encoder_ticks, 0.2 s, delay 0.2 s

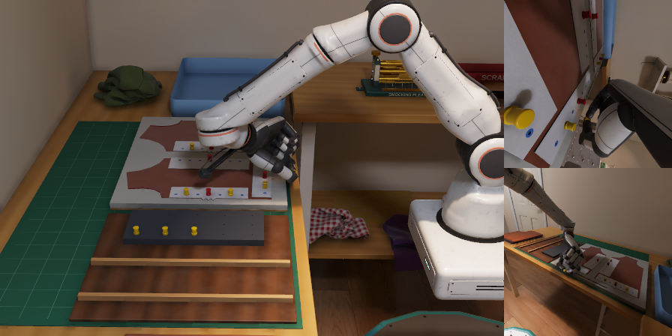R joints 2 34 95 -80 121 41, 452 -156 29, -77 0 -64, 0 -100 0, 0, tips 25 51 154, 26 79 156, 9 63 92, -15 59 82, -31 59 74. Torso joints 347. Base. Camera 562 1293 785, 0 -89 -46, -100 0 1
2073,2440,3128,1134,3419,2516,0,25,51,154,26,79,156,9,63,92,-15,59,82,-31,59,74,347,0,0,2048

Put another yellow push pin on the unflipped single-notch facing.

2074,2461,3091,1125,3437,2491,0,24,54,153,26,76,154,9,64,92,-15,60,82,-30,59,74,347,0,0,2048
